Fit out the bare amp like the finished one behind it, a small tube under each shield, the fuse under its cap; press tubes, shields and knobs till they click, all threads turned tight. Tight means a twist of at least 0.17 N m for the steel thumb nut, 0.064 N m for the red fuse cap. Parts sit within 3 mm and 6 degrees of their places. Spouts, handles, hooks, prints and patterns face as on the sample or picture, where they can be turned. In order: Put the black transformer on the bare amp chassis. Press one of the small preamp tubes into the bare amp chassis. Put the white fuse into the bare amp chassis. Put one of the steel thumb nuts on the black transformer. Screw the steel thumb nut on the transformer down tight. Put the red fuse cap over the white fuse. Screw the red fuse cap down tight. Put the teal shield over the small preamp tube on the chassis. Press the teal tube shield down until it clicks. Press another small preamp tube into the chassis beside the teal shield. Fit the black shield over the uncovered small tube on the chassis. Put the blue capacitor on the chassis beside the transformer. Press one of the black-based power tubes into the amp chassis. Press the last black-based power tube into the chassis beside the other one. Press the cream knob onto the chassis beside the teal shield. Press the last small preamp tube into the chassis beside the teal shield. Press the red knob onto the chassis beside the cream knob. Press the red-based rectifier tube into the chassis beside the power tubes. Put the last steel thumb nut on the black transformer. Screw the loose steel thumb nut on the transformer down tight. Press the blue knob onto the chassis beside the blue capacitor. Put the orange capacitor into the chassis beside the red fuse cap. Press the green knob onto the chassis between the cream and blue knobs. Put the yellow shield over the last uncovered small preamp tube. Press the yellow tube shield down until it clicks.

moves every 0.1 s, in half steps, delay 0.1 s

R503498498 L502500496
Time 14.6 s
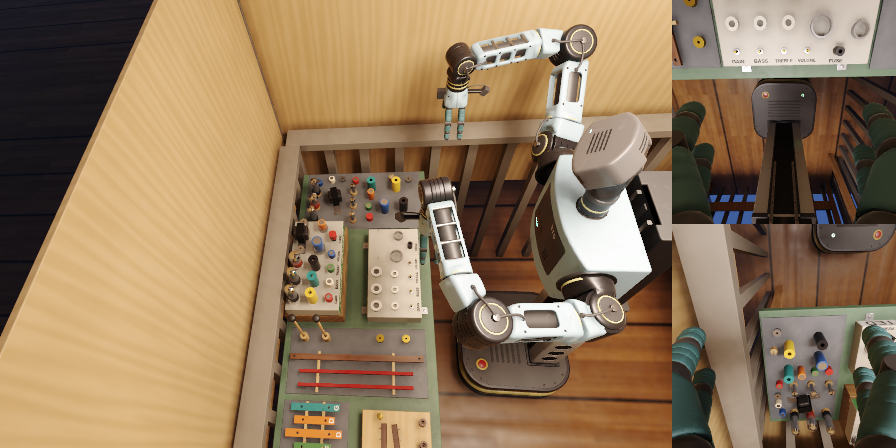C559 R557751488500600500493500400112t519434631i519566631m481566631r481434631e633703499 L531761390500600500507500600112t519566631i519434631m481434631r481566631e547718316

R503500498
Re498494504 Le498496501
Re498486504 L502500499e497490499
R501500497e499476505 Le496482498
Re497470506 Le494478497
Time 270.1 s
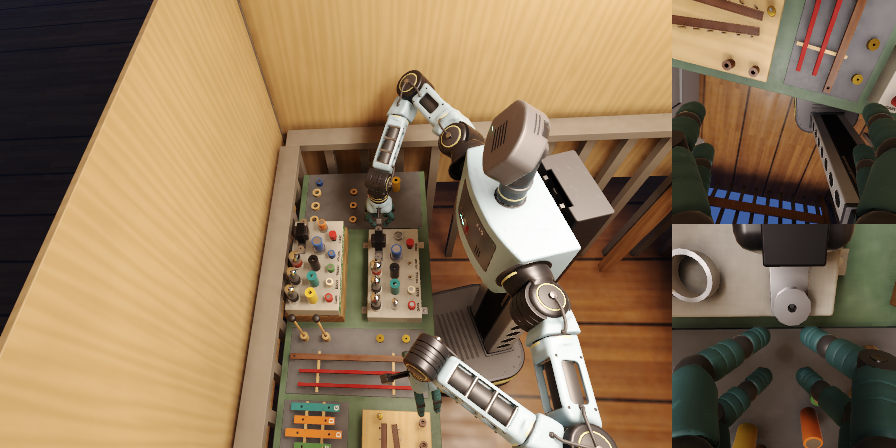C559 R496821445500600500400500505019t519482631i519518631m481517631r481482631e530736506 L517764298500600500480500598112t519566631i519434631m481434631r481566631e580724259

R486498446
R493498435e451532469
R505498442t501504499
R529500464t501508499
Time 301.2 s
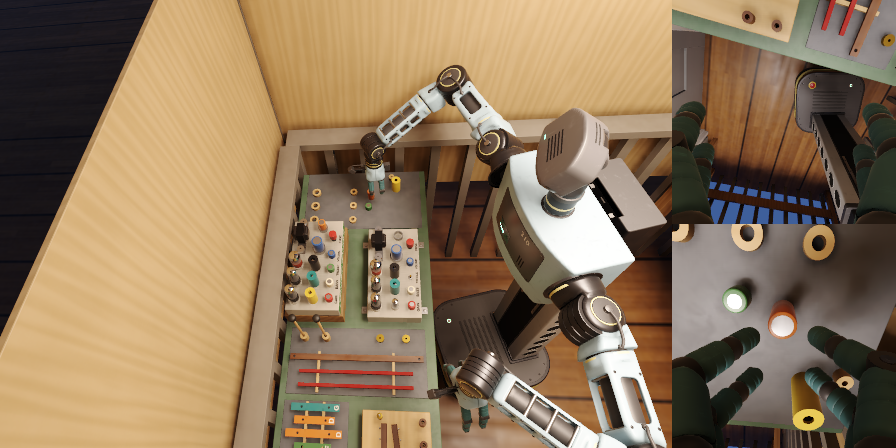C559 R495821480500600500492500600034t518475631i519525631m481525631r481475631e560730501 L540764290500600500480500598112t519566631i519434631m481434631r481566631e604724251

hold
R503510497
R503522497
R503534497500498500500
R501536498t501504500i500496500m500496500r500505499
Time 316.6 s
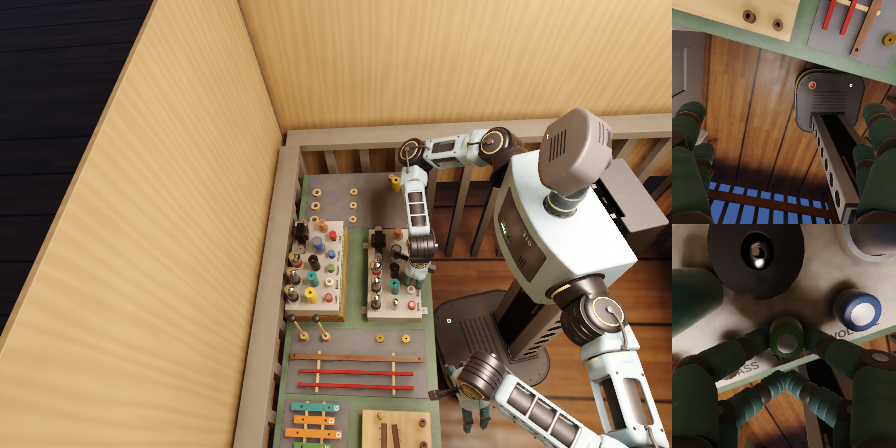C559 R524823388498600501542500591015t519486628i519518630m481506626r481496626e529763464 L541765290500600500480500598112t519566631i519434631m481434631r481566631e604723251

R501504504
R501492504t500524487i500461476m500473480r500527480
R501490504t500509497i500485495m500490495r500510495
R501490504t500499500i500501500m500501500r500499500
R501490504t500497500i500503500m500503500r500497500
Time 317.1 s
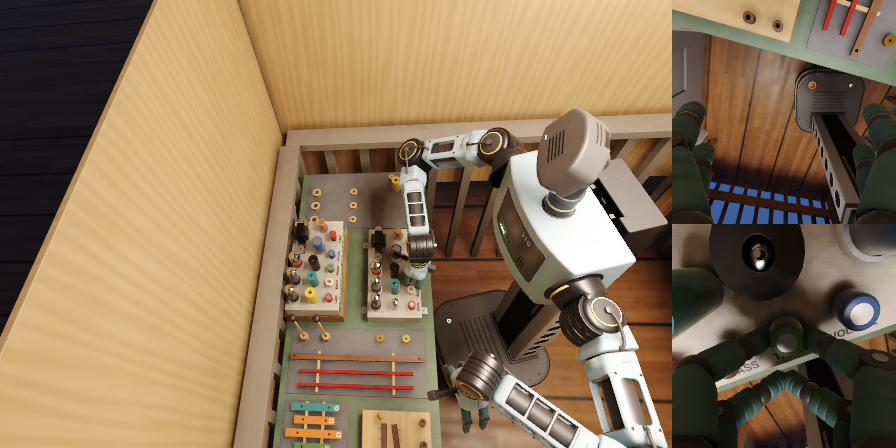C559 R524822388499600501542499591018t519485629i519519630m481506627r481496627e529763464 L540765290500600500480500598112t519566631i519434631m481434631r481566631e604723251

R503490503t500497499i500505499m500504500r500495500
Rt500494500i500506500m500511502r500487502
R501492502t500492501m500513503r500486503
R501474504t500495502i500501501m500512504r500487504
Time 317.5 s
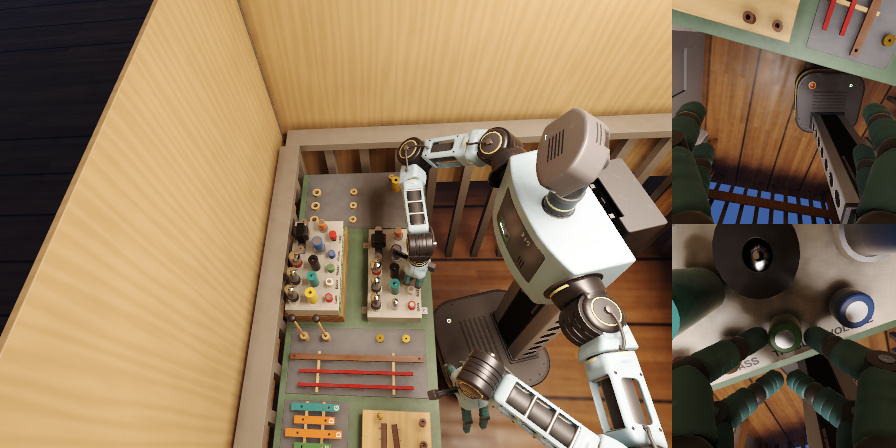C559 R524821389500600501543500591029t519479629i519524630m481513628r481487628e529763464 L540764290500600500480500598112t519566631i519434631m481434631r481566631e604723251

R501452510t500494501i500504500m500512502r500487502
R500428534i500503501m500509502
R498418563500502500500
R497434599m500504500r500496500
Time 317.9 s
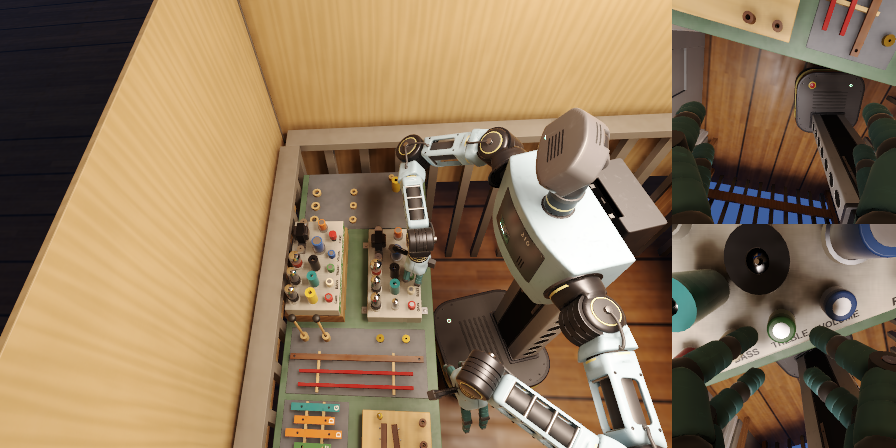C559 R524813391499600500543500590039t519472631i519528631m481526631r481474631e529758469 L540765290500600500480500598112t519566631i519434631m481434631r481566631e604723251

R495458627499504498500i500501500
R493482650499506498500
R492494666499508498500
R493498671502508499500
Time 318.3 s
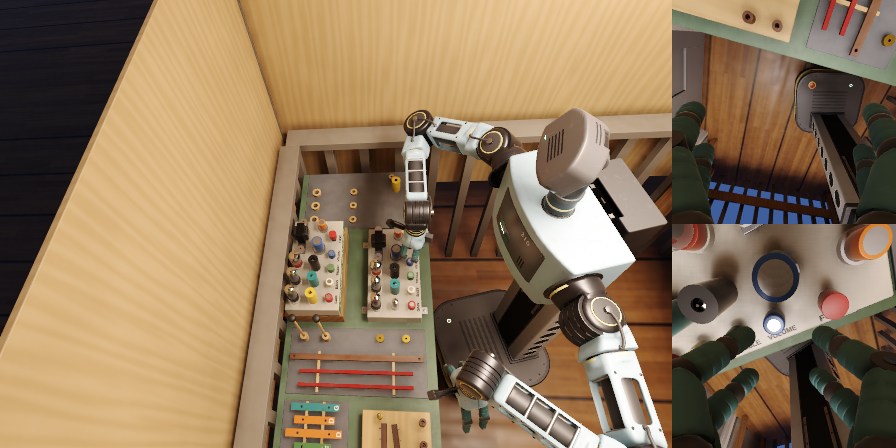C559 R523806412500600499545501589041t519471631i519529631m481529631r481471630e541745489 L540765290500600500480500598112t519566631i519434631m481434631r481566631e605723251

R492498674502506499500r500500501
R492498674502506499500
R492498674502506499500
R492498674502508501500e613396520
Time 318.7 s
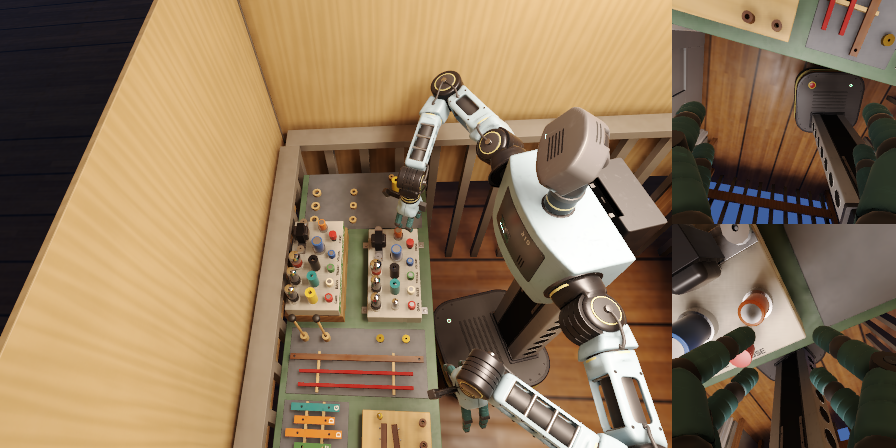C559 R521806440501600499548500587041t519471631i519529631m481529631r481471631e563725502 L540764290500600500480500598112t519566631i519434631m481434631r481566631e604723251

R492498674502508501500e600418507
R491498672502508501500
R493504663
R496526637502506501500
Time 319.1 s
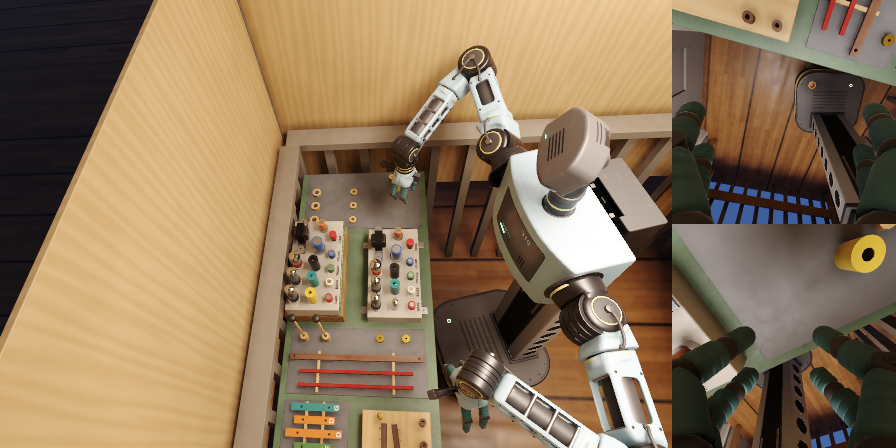C559 R520806468501600499552500585041t519471631i519529631m481529631r481471631e578713502 L540764290500600500480500598112t519566631i519434631m481434631r481566631e604723251

R496550606
R498562563
R500558529
R502540508500500500500
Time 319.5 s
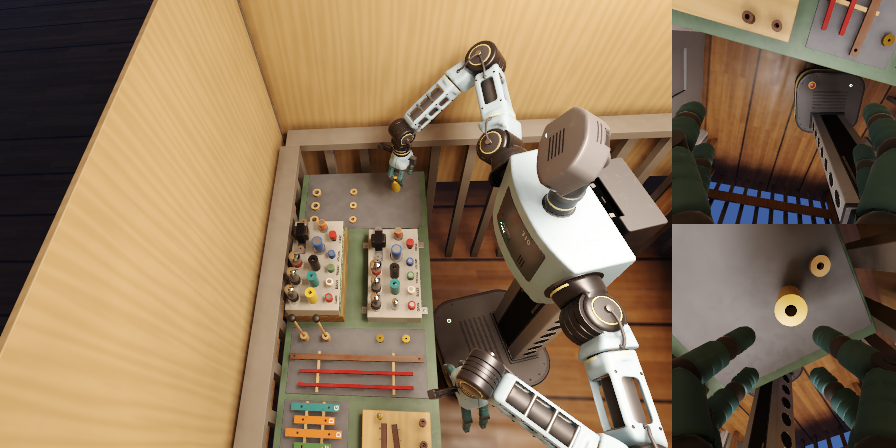C559 R519813485500600500554500584041t519471631i519529631m481529631r481471631e577713503 L540764290500600500480500598112t519566631i519434631m481434631r481566631e604723251

hold
R504506499
hold
hold
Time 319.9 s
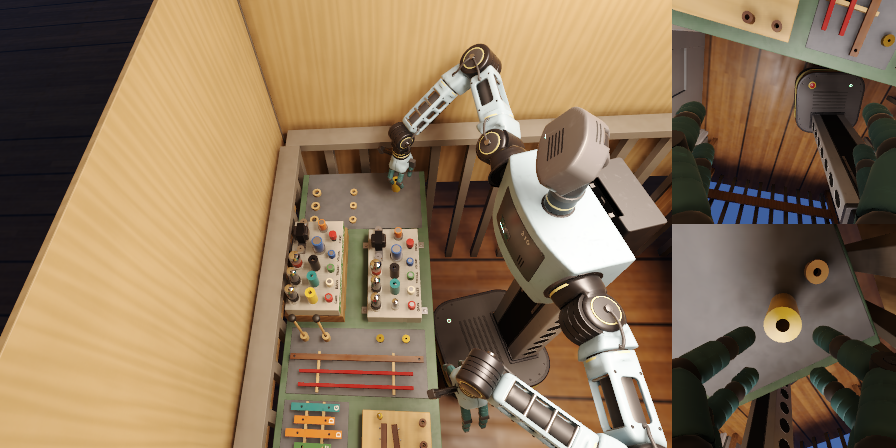C559 R519817485501600500554500584041t519471631i519529631m481529631r481471631e576714503 L540764290500600500480500598112t519566631i519434631m481434631r481566631e604723251

hold
hold
hold
R501500498
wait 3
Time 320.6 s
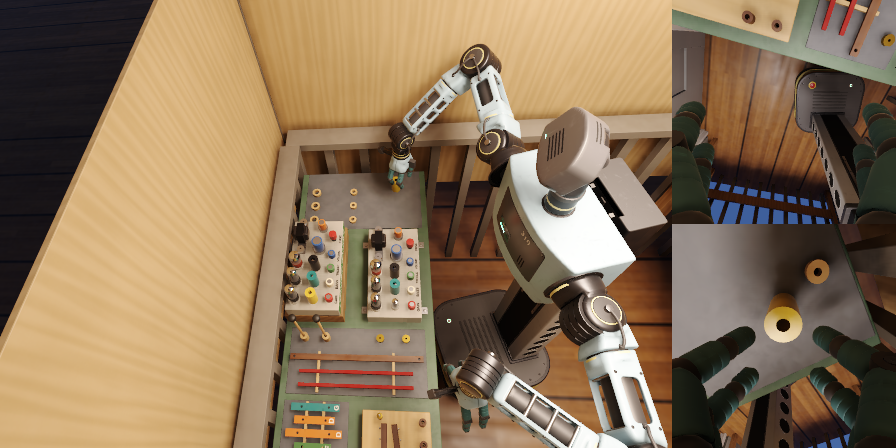C559 R519817485500600500554500584041t519471631i519529631m481529631r481471631e575714503 L540764290500600500480500598112t519566631i519434631m481434631r481566631e604723251

R502512499
R501524498501500502500
R501536498
R502538499t500504500i500495500m500495500r500506500
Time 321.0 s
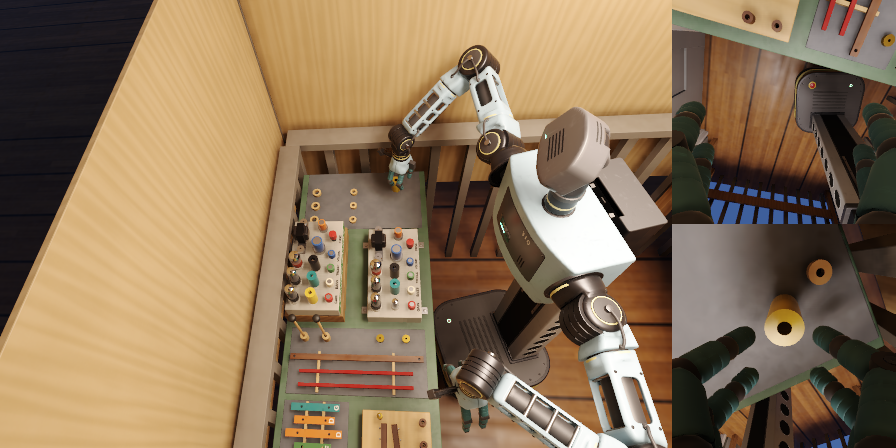C559 R519821484500600500554500584041t519471631i519529631m481529631r481471631e574716503 L540764290500600500480500598112t519566631i519434631m481434631r481566631e604723251

R502530501
R502518499t500504500i500495500r500506500
Rt500504500i500495500m500495500r500505500
R502504499t500504500i500495500m500496500
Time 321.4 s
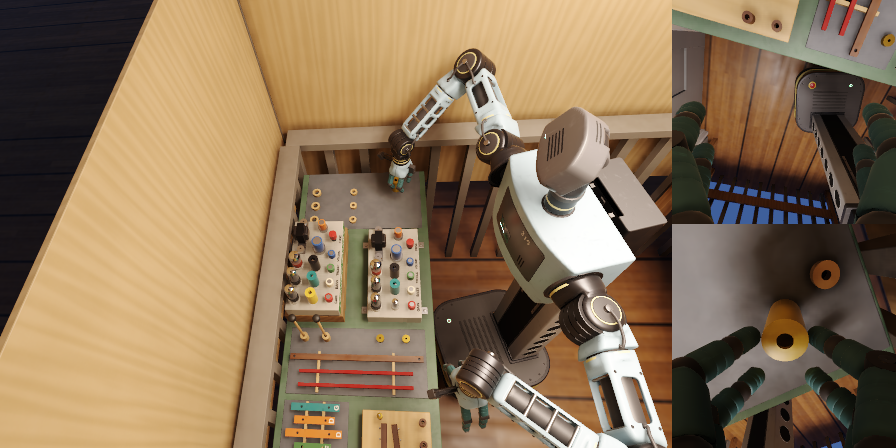C559 R519825485500600500554500584031t519476631i519524631m481524631r481477631e572718503 L540764290500600500480500598112t519566631i519434631m481434631r481566631e604723251

R502500499t500500501i500499499m500499500
R502498499t500503499i500493498m500495499r500507498
R502496499t500507498i500487496m500489497r500513496
R502492499t500511496i500484495m500485495r500516494
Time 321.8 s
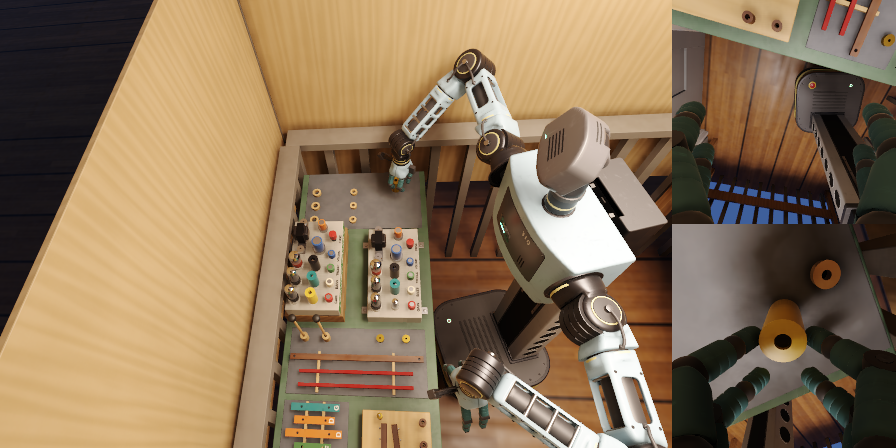C559 R519825485500600500554500584028t519478631i519521631m481519630r481484630e572718503 L540764290500600500480500598112t519566631i519434631m481434631r481566631e604723251

R502474499r500511495
R502450499t500512497i500483495m500491497r500508497
R501414498t500511497m500496499r500503499e543468497
R501388489t500510498i500484495m500498500
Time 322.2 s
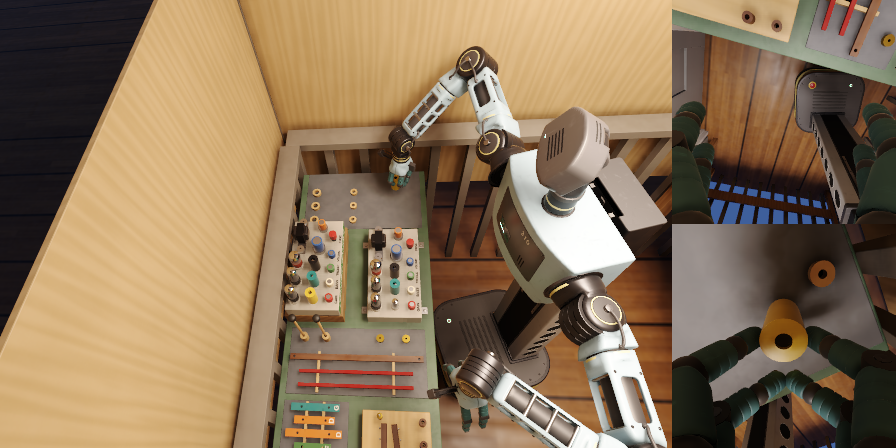C559 R518818485500600500554500584026t519479630i519521631m481508627r481494626e575715503 L540764290500600500480500598112t519566631i519434631m481434631r481566631e604723251

R500382465t500508498i500485496m500501501r500500501
R499392435i500485495
R497422401t500510497i500483494m500498499r500502499
R493452375t500511497i500482494r500503499
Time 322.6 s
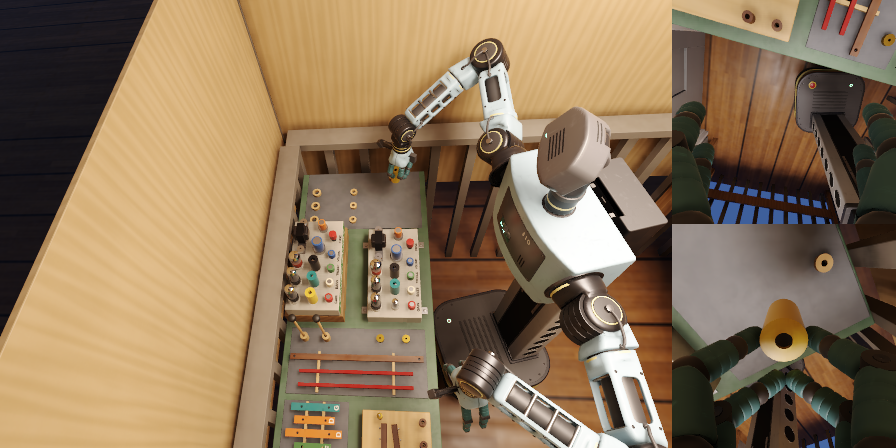C559 R518800476499600500554500584026t519479631i519521631m481509627r481494627e581710502 L540764290500600500480500598112t519566631i519434631m481434631r481566631e604723251

R492476350
R491488338m500497499r500503499
R491492331
R492492329
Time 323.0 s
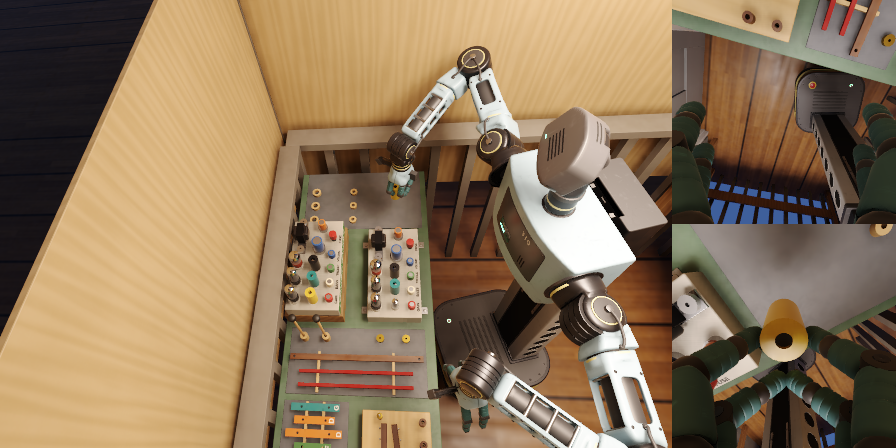C559 R516797451500600501554499584026t519479631i519521631m481508627r481495627e567720503 L540764290500600500480500598112t519566631i519434631m481434631r481566631e604723251

R492492327
R492492327e353622423
R491492325e354614398
R491492325e362598375
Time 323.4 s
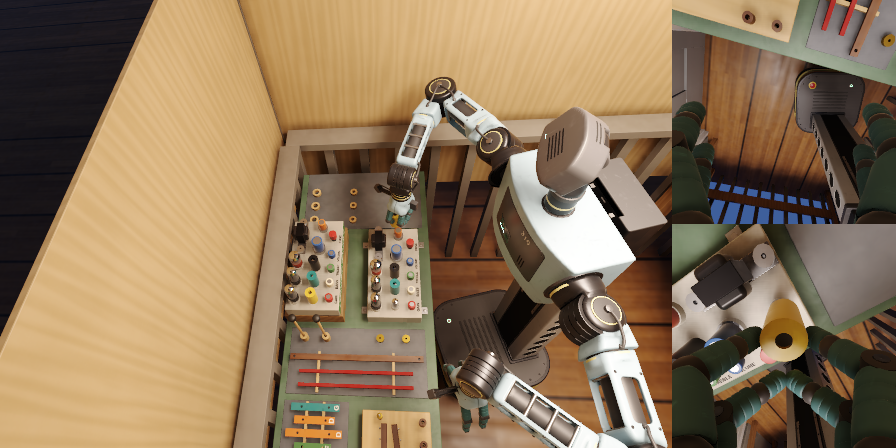C559 R514796422500600501554499584026t519479631i519521631m481508627r481495627e544740492 L540764290500600500480500598112t519566631i519434631m481434631r481566631e604723251

R491492325e375580356
R493492325
R493492326
R493494326e419512336
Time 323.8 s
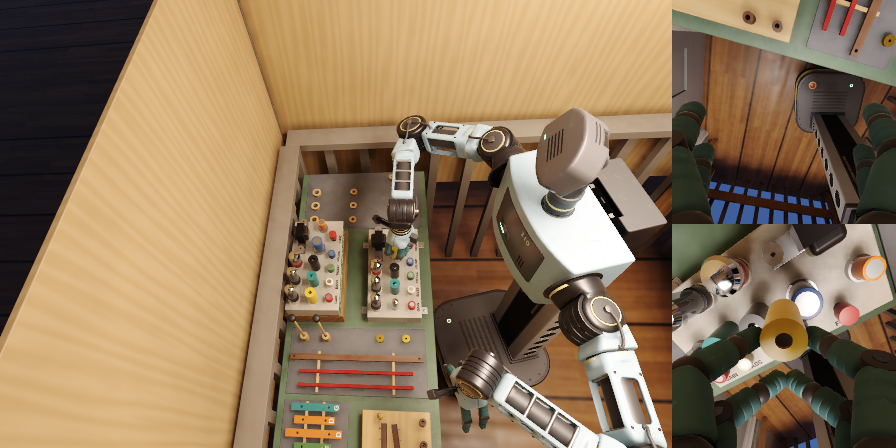C559 R512795394500600501554499584026t519479631i519521631m481508627r481495627e524752468 L540764290500600500480500598112t519566631i519434631m481434631r481566631e604723251

R494494335498500501500e435494342
R494496349
R496506384
R498518425
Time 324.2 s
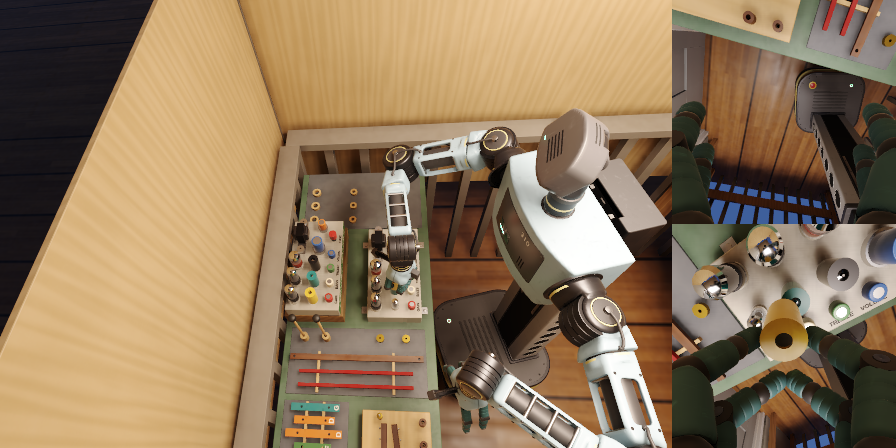C559 R510795368500600502554498584026t519479631i519521631m481508627r481495627e516751443 L540765290500600500480500598112t519566631i519434631m481434631r481566631e604723251

R499518463
hold
hold
hold
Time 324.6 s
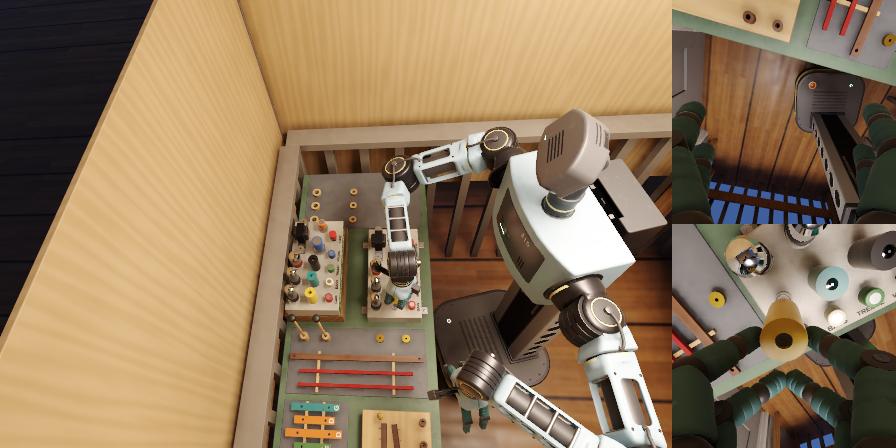C559 R510797364500600501554499584026t519479631i519521631m481508627r481495627e515752439 L540764290500600500480500598112t519566631i519434631m481434631r481566631e604723251

hold
hold
hold
hold
R502500506
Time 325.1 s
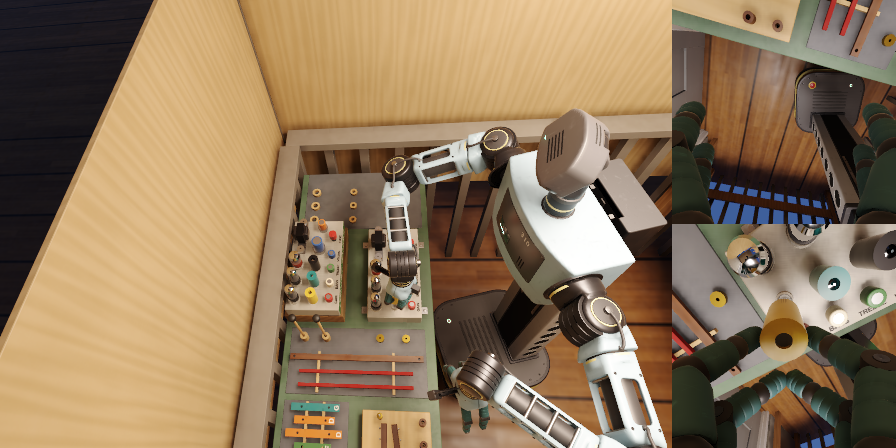C559 R510797363500600500554500584026t519479631i519521631m481508627r481495627e515752439 L540765290500600500480500598112t519566631i519434631m481434631r481566631e604724251

hold
hold
hold
R502500501
R502504501
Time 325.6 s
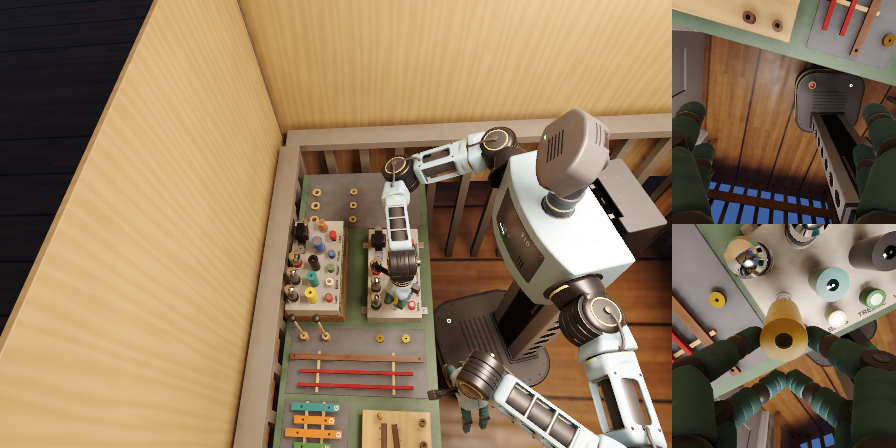C559 R510798364500600500554500584026t519479631i519521631m481508627r481495627e515752439 L540765290500600500480500598112t519566631i519434631m481434631r481566631e604724251

R503512503
R503522503
R503530503
R501538504
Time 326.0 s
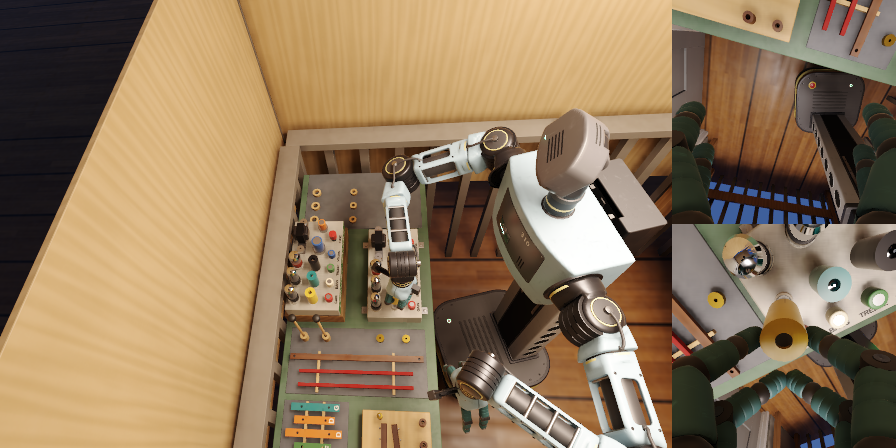C559 R510800364500600500554500584026t519479631i519521631m481508627r481495627e516753439 L540765290500600500480500598112t519566631i519434631m481434631r481566631e604724251

R501546504
R501550502
R502544501
R502536501
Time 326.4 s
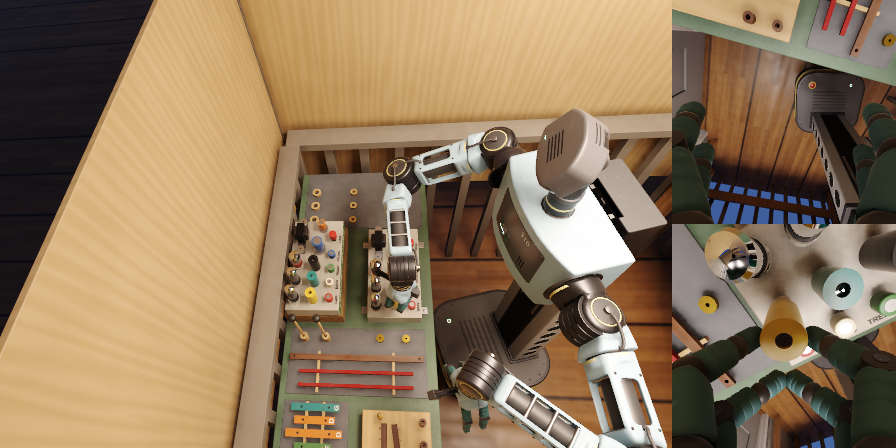C559 R510806364500600500554500584026t519479631i519521631m481508627r481495627e517755440 L540765290500600500480500598112t519566631i519434631m481434631r481566631e604724251

R503526503
R501520502
hold
hold
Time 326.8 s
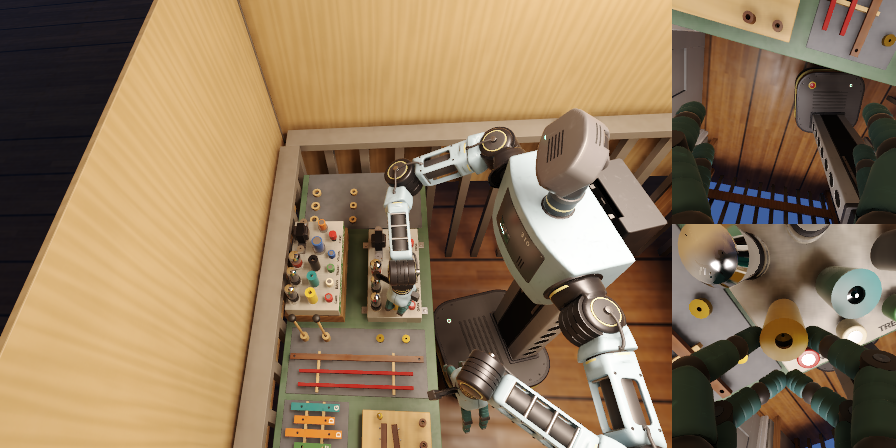C559 R510812364500600500554500584026t519479631i519521631m481508627r481495627e518758440 L540765290500600500480500598112t519566631i519434631m481434631r481566631e604724251

hold
hold
R503500503t500514495i500477491m500492496r500507496
R503502503t500525489i500462479m500478486r500521486
R503504503t500534480i500451463m500467472r500532472
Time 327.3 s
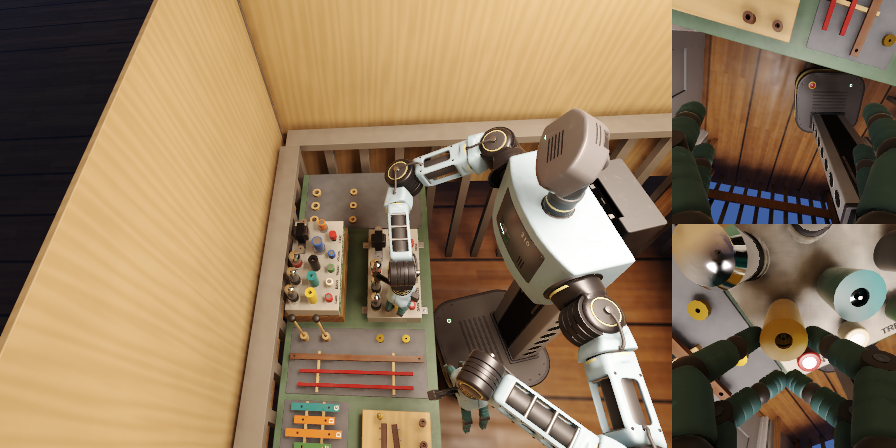C559 R510813364500600500554500584025t519480630i519521631m481507627r481496626e518758440 L540765290500600500480500598112t519566631i519434631m481434631r481566631e604724251

R501506502t500534480
R501510502t500535480i500450461m500467472r500532472
R501512502t500533481m500467473
R501516502
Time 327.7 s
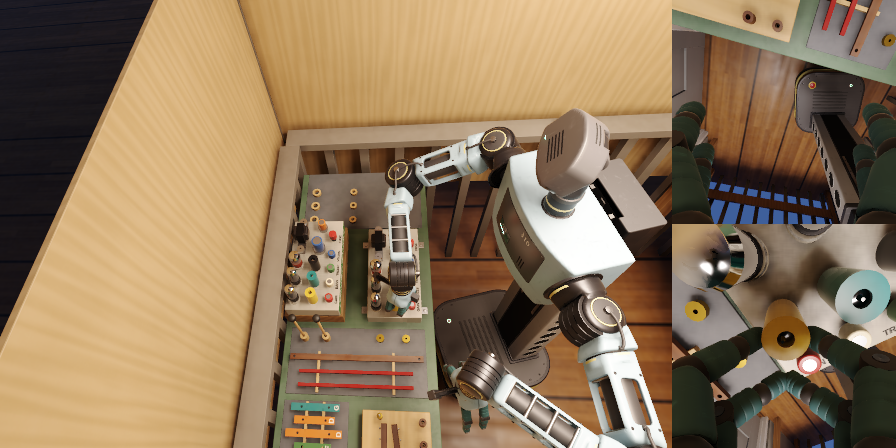C559 R510814364500600500554500584023t519481629i519521631m481506626r481497625e518758440 L540765290500600500480500598112t519566631i519434631m481434631r481566631e604723251

R501518504
R501524504
R499526504
R499526504
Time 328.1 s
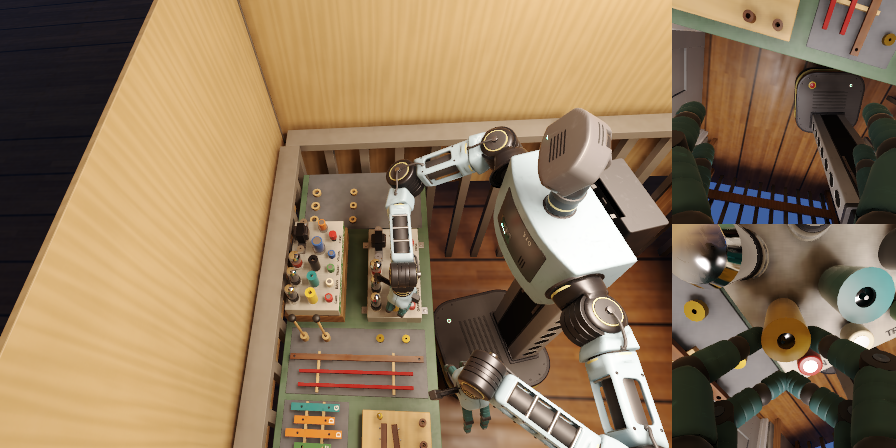C559 R511815363499600501554500584023t519481629i519521631m481506626r481497625e518758439 L541764290500600500480500598112t519566631i519434631m481434631r481566631e604723251

hold
hold
R499504504
R499492504t500526488i500458475m500474481r500526481
